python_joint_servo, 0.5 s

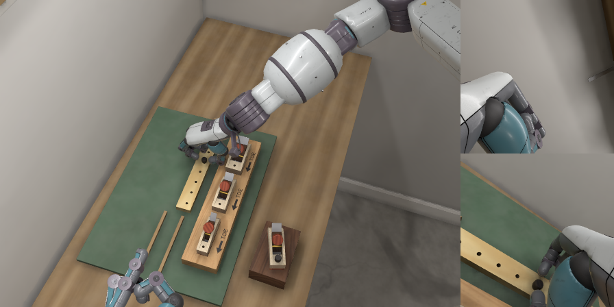R joints 98 52 -112 103 41 -47 72, 721 -237 33, -2 0 -100, 100 7 -2, 14, tips 24 34 133, 26 82 135, 9 55 93. L joints 15 46 4 132 61 -22 91, 602 222 432, 34 -93 17, -94 -34 -1, 0, tips 29 -54 100, 26 -60 154, 8 -54 93. Torso joints 534. Base. Camera 369 444 1130, 22 -54 -81, -92 -38 1
right.servo_j([1.715, 0.907, -1.952, 1.798, 0.719, -0.820, 1.260])
right.gripper.move(0.014)
right.move_thumb(0.024, 0.034, 0.133)
right.move_index(0.026, 0.082, 0.135)
right.move_middle(0.009, 0.055, 0.093)
left.servo_j([0.257, 0.800, 0.074, 2.298, 1.070, -0.388, 1.589])
left.gripper.move(0.000)
left.move_thumb(0.029, -0.054, 0.100)
left.move_index(0.026, -0.060, 0.154)
left.move_middle(0.008, -0.054, 0.093)
torso.move(0.534)
base.move(0.000, 0.000, 0.000)

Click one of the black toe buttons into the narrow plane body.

right.servo_j([1.709, 0.908, -1.951, 1.799, 0.700, -0.817, 1.271])
right.gripper.move(0.006)
right.move_thumb(0.024, 0.039, 0.133)
right.move_index(0.027, 0.075, 0.135)
right.move_middle(0.008, 0.054, 0.092)
left.servo_j([0.261, 0.799, 0.073, 2.298, 1.069, -0.390, 1.590])
left.move_thumb(0.029, -0.055, 0.100)
left.move_middle(0.008, -0.055, 0.093)
